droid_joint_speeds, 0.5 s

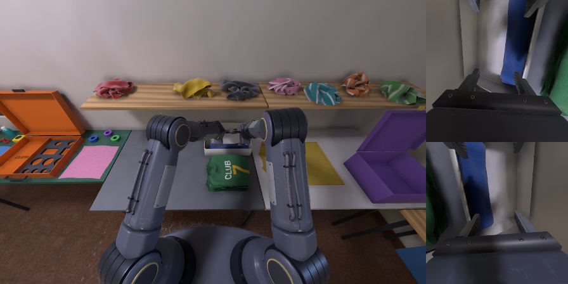R joints -22 54 -33 85 44 16 -129, 665 -166 131, 55 11 -83, 83 1 56, 77. L joints -28 63 -9 73 -45 24 -33, 662 -40 131, 56 -11 -82, -83 -1 -56, 78. Torso joints 520. Base. Head 0 48. Camera 53 0 772, 67 0 -74, 0 -100 0

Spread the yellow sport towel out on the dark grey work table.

[0.01, -0.05, 0.05, 0.07, 0.01, -0.07, -0.05, 0.30, -0.06, -0.03, -0.07, 0.07, -0.02, -0.05, 0.08, 0.29, 0.000, 0.000, 0.000, 0.000, 0.00, 0.00]
